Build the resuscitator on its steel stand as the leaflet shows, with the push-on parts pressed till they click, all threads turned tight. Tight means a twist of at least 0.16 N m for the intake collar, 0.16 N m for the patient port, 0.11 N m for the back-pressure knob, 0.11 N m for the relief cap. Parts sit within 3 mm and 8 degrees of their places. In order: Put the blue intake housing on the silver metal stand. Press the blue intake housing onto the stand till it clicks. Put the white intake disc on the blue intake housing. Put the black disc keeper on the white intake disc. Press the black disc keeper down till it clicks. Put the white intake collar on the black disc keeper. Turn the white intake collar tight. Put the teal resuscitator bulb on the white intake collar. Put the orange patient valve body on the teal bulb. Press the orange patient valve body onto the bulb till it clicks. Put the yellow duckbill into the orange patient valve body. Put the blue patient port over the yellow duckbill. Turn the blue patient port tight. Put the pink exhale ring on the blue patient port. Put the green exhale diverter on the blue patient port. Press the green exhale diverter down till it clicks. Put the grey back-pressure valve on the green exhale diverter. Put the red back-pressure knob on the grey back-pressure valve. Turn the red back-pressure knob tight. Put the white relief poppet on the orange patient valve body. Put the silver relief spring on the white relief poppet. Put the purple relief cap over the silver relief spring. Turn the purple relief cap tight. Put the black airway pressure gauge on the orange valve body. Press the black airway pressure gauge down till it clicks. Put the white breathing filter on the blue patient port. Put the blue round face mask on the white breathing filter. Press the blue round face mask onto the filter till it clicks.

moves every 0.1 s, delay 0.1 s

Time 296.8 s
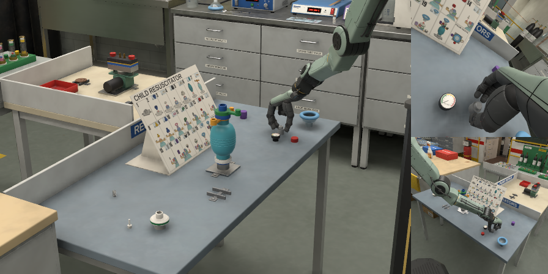C522 R568737847500600500428500569036t519529649i531584650m509583650r487548580e612629762

R500505500
hold
hold
hold
Rt500503500i500498500m500498500
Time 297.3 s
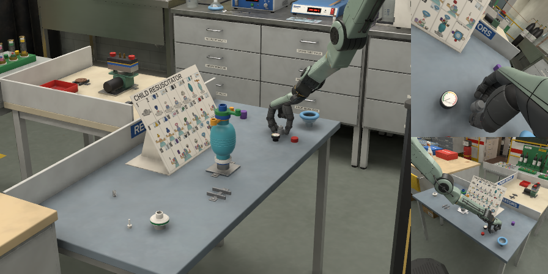C522 R568739847500600500427500569036t519529649i531584650m509583650r487548580e611626766

Rt500506500i500495500m500495500
Rt500506500i500495500
Rt500505500i500495500m500495500
Rt500504500i500495500m500495500
Rt500504500i500495500m500495500
Rt500505500i500495500m500495500
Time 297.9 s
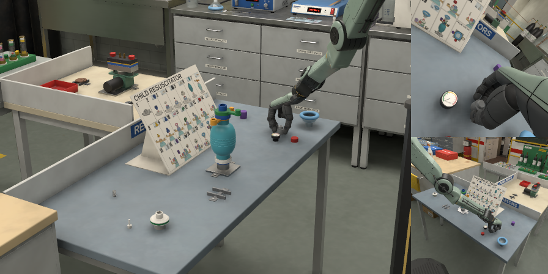C522 R568739847500600500428500569022t520536649i531577650m509577650r487548580e611626766

Rt500499500i500495500m500501500
Rt500504499i500498499m499498499
Rt501510497i499497499m499495498r500500498
Rt501514496i499496498m499494498r500500496
hold
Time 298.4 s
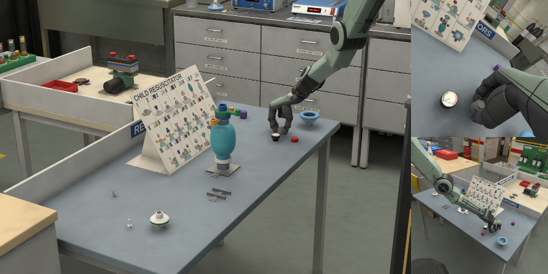C522 R568739847500600500427500569019t519536649i531574650m508575650r487548580e611626766

Ri499495498r500500496
Rt501511497m500494498r500500497
Rr500500497
Rr500500497
hold
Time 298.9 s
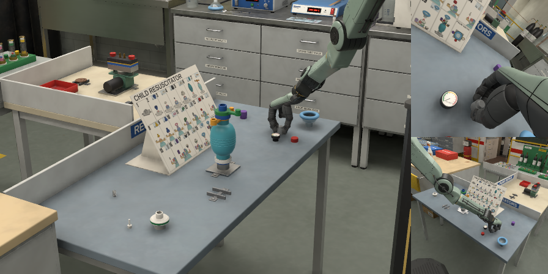C522 R568739847500600500428500569017t520538648i531574650m508575650r487549574e611626766

Rt500511497r500501497
R499495500
R499490499r500501497
R498487495
R495484490500501500500r500501498
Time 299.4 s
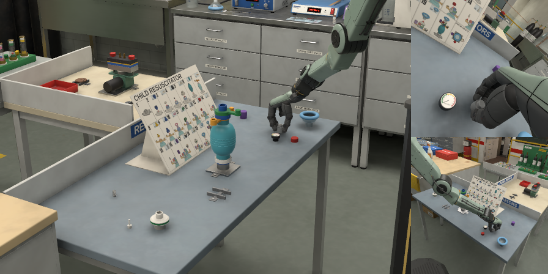C522 R568737847500600500428500569017t520538648i531574650m508575650r487550570e612629762

R493482486500502500500i499494499r499502499
R491482483500503500500t501513496m500493497
R490481480500504500500t501515496i499493498
R487479477500505501500i499492498m500492497
R485477472500507501500
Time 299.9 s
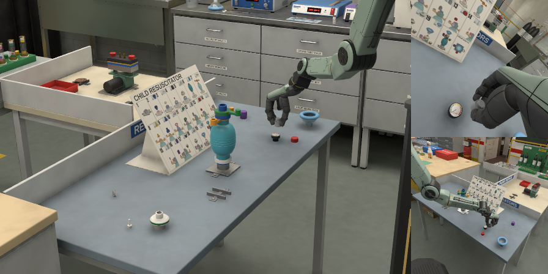C522 R564727839500600500431500572017t520538648i531574650m508575650r486552568e614638745

R483474469499508500500
R481472465499509500500
R479470463500510500500
R479470461500512500500
R478470461499513500500
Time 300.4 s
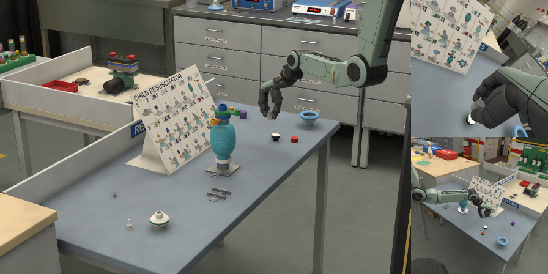C522 R555712821500600501443499582017t519538649i531573650m508574650r486552568e618643724

R478471461499512500500
R478471461499512500500
R478471461499513500500
R478470461499513500500
R478471461499512500500
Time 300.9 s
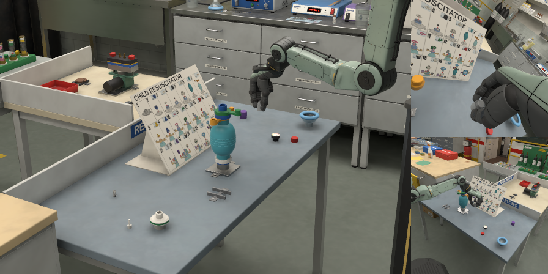C522 R543695800500600501466499594017t519538649i531573650m508574650r486552568e621645714

R478472460499511500500
R477472460499511499500
R477472460498510499500
R477473460498509500500
R477474461499508500500
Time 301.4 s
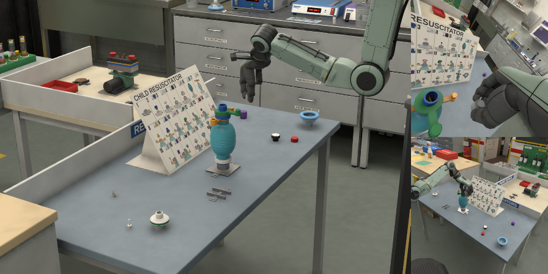C522 R531677776499600501489499599017t519538649i531573650m508574650r486552568e614644714

R479479464499506499500
R482485470498503499500
R489499481498501499500
R495510492
R498509498
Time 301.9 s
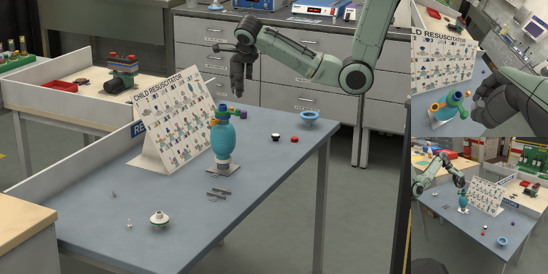C522 R522670761500600501497499600017t519538649i531573650m508574650r486552568e606643713

hold
hold
R500509500
R500518500
R500517500
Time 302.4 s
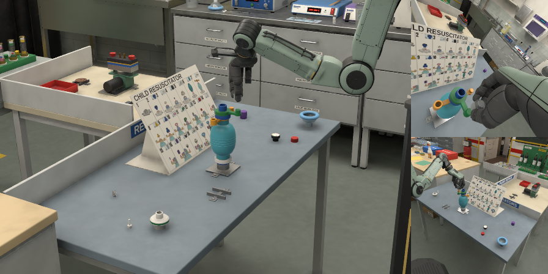C522 R522674761500600500497500600017t519538649i531573650m508574650r486552568e607643713

R500511500
R501507500
R500505500
R500504500
R500504500
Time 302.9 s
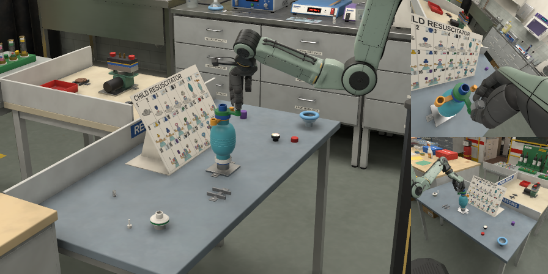C522 R522680761500600500497500600017t519538649i531573650m508574650r486552568e609643713

R500504500
R500504500
hold
hold
hold
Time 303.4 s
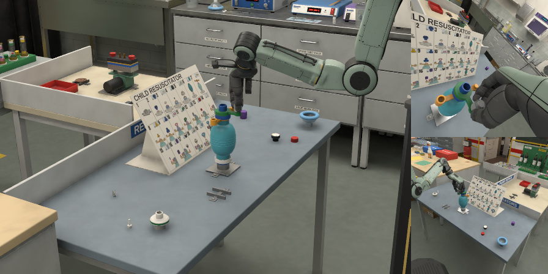C522 R522681761500600500497500600017t519538649i531573650m508574650r486552568e609643713

R499504500t502523493i498489496m500489496
R500506500t503527491i498487495m499487495
R500505500t503528490i498486494
R500505500m499487495
R499508500i497487495
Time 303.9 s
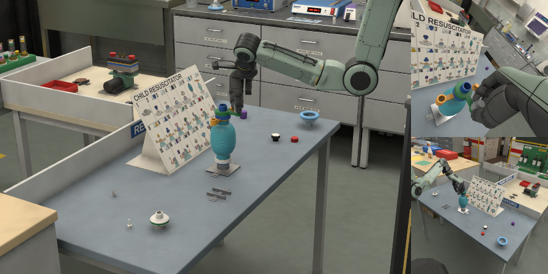C522 R522682761500600500497500600015t519538649i531572649m507574649r486552568e609643713

R499511500
R500514500500500500500
R500516500
R499513500
hold
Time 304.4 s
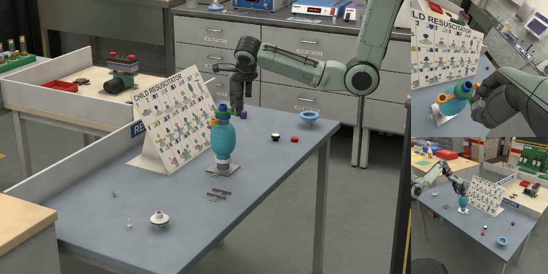C522 R522684761499600500497500600015t518538648i530571649m507574649r486552568e610643713

hold
R499509501
R500506501
R500503500
R499501500t503522493i499491497m500490496
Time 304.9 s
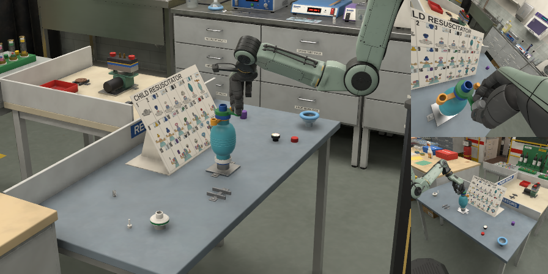C522 R522684761499600500497500600015t518538648i530571649m507574650r486552568e610643713

R499501500t501507498i499497499m500496498
Rt500499500i499500500m500500499
Ri499500500
Rt500499500i500501500m500501500
hold
Rt500498499i500503499m500503500
Rt501495500i500507500m500506500r500499503
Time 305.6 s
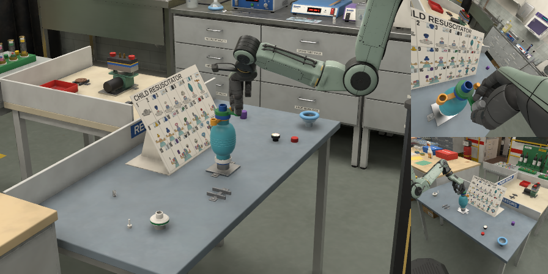C522 R522684761500600500497500600020t518535649i531574649m507576649r486552568e610643713

Rt501494500i500509500m501507500r500499506
Rt501497500i500506501m501504500r500499506
Rm501500500r500499507
Rr501499505
Ri500499500r501498505
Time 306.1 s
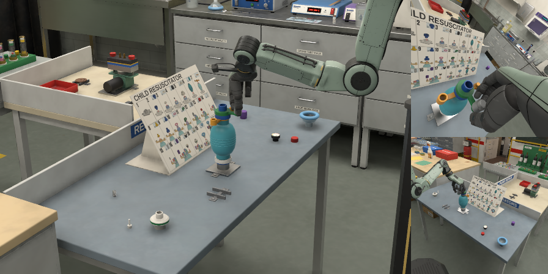C522 R522684761500600500497500600032t519531648i531582650m508582649r486550576e610643713

hold
hold
R501490500
R501479501t500497500i500503500m500503500
R505473506m500504500
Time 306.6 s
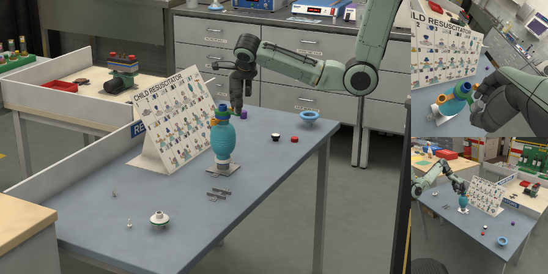C522 R522680761500600500497500600032t519531648i531582650m508581649r487548579e609643713

R511474513500499500500
R520489524500496500500
R528508532500494499500
R531519535500492500500
R530523534500491500500
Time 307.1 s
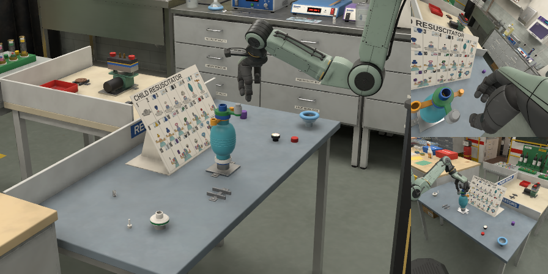C522 R532676772500600499490501600037t519528648i531584650m508585649r487548579e614644713

R530525533501491500500
R529526533501490500500
R528527532501489500500
R528528532501489501500
R528529532501489501500
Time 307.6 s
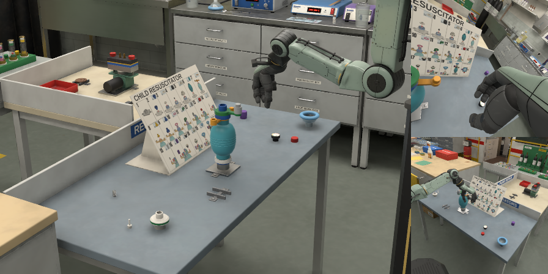C522 R549692792500600499469501595037t519528648i531584650m508585649r487548579e627645709

R528529532501489500500
R528529532501489500500
R527530532501489500500
R527531531501490500500
R527530531501490500500
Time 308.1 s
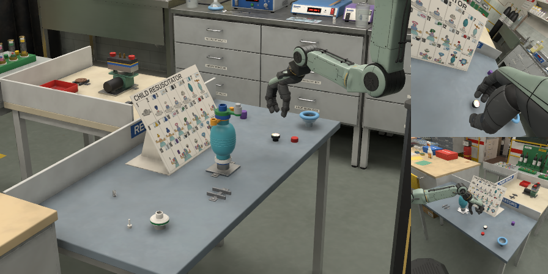C522 R563706808500600499451501587037t519528648i531584650m508585649r487548579e626645710

R527530531501491500500
R526531530501492500500
R523530526501494500500
R520527522501496500500
R513524514501497500500
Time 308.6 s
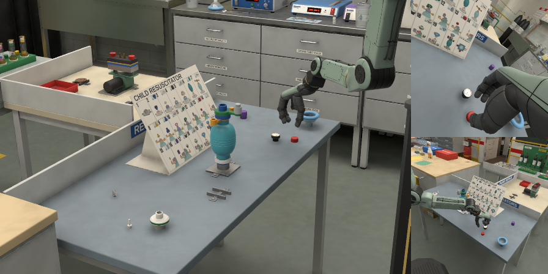C522 R577723824500600499438500579037t519528648i531584650m508585649r487548579e622644722

R507520507
R503511502
hold
R500500500
hold
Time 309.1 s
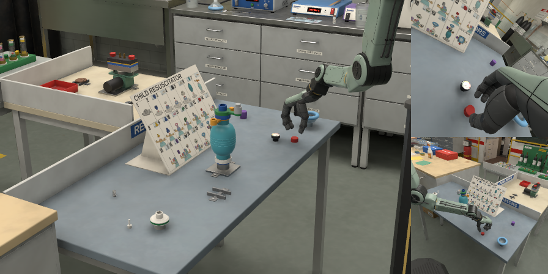C522 R580730827500600500437500578037t519528648i531584650m508585649r487548579e622643728

R500501500
R500506500
R500512499
R500515500
R499515500
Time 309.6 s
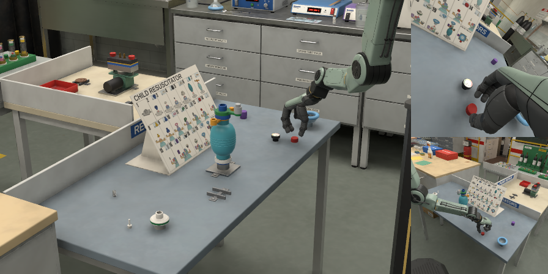C522 R580734827500600500437500578037t519528648i531584650m508585649r487548579e621643730

R499512500
R500510500
R500507500
R500505500
hold
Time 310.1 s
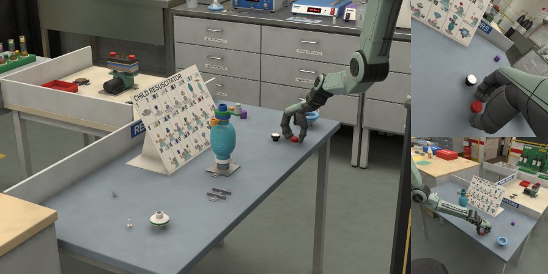C522 R580739827500600500437500578037t519528648i531584650m508585649r487548579e621642732

hold
R500500500t501501500i500499500m500499500
Rt501504500i500496500m500496500
hold
Ri500496500m500496500
Rt500503500i500496500m500496500
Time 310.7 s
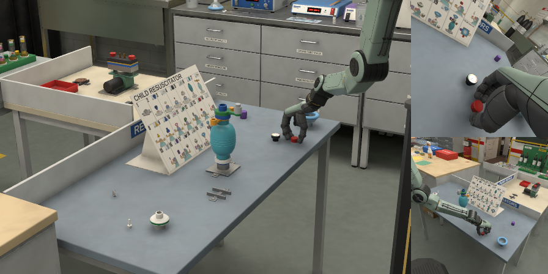C522 R580740827500600500437500578032t520531648i531581650m508582649r487548579e620642733

Ri500496500m500496500
Rt500503500i500496500m500496500
Ri500496500m500496500
Rt500503500i500496500m500496500
Rt500498500i500495500m500499500
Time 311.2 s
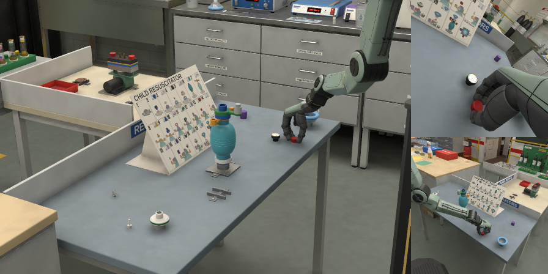C522 R580740827500600500437500578023t520534648i531576650m508577650r487548579e620642733

Rt500502500i500499500
Rt500508498i499498499m500497499r500500498
Rt501515497i499497498m500495498r500500496
Rt501510497m500496498
Rt501510498i500495499m500495498r500500496
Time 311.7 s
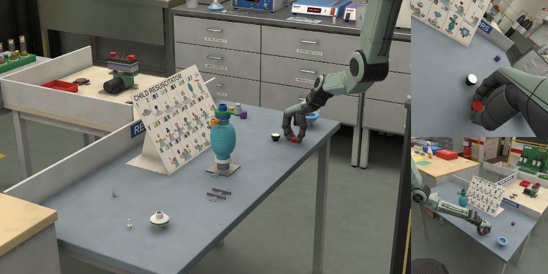C522 R580740827500600500437500578020t520535648i530574650m508575650r487548578e620642733

Rt501509498r500500497
Rr500500497
Rr500501497
hold
R500498500r500501497
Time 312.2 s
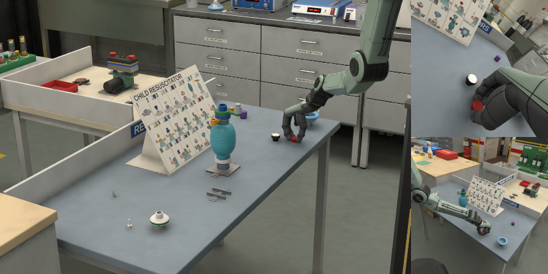C522 R580740827500600500437500578020t520536648i531574650m508575649r487548572e620642733

R500489499
R498479497500499500500r500501497
R492470491500495500500
R486464483499490500500t501511497i499494498m499494498r499501498
R481461478499485500500t502513497m499493498r499502499
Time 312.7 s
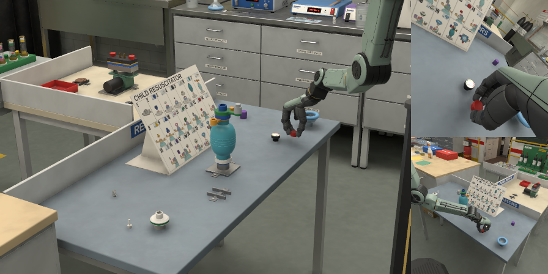C522 R578731825500600500434499576020t520536648i531574650m508575649r487550568e622643727

R477462475500482500500t502514497i498493498
R475464472500479500500
R475465471499477500500t502514496
R473465470499475500500m500493497
R473466470499474500500
